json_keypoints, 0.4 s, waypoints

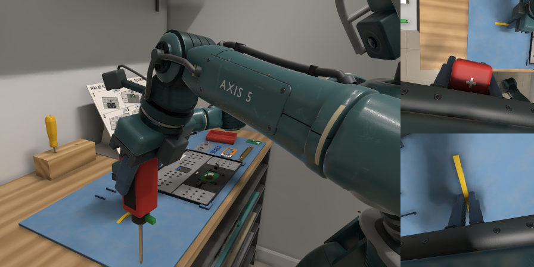R 597 -31 20, 0 0 -100, -91 42 0, 7. L 514 215 242, 38 -22 -90, -51 -86 0, 42. Base. Camera 392 595 458, 6 -94 -33, -100 -8 5
{"right": {"points": [597.3, -30.2, 140.1, 609.3, -36.6, 20.0, 584.4, -25.0, 20.1]}, "left": {"points": [468.4, 241.4, 350.0, 498.2, 188.1, 242.2, 529.5, 241.4, 242.3]}, "base": [0.0, 0.0, 0.000]}

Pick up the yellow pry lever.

{"right": {"points": [596.4, -30.2, 151.1, 604.8, -35.0, 31.0, 586.7, -26.5, 31.1]}, "left": {"points": [468.2, 241.4, 350.9, 500.5, 192.4, 243.1, 526.8, 237.2, 243.1]}}
